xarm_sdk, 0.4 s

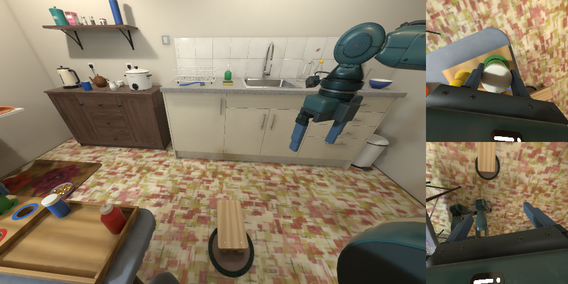R 337 -366 269, 0 0 -100, 0 -100 0, 110. L 575 566 85, 16 13 -98, 56 -83 -1, 55. Base. Camera 115 -25 473, 80 -24 -55, -29 -96 0
right.set_servo_cartesian([336.6, -365.7, 268.7, -180.0, 0.0, 0.0])
right.set_gripper_position(850)
left.set_servo_cartesian([575.0, 566.4, 85.3, -179.2, -12.0, 34.2])
left.set_gripper_position(426)
base.move(0.0, 0.0, 0.0)

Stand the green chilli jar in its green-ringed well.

right.set_servo_cartesian([336.6, -365.7, 268.7, -180.0, 0.0, 0.1])
left.set_servo_cartesian([574.9, 565.6, 75.6, -179.2, -12.0, 34.2])
left.set_gripper_position(362)
base.move(-0.2, -0.2, 0.0)
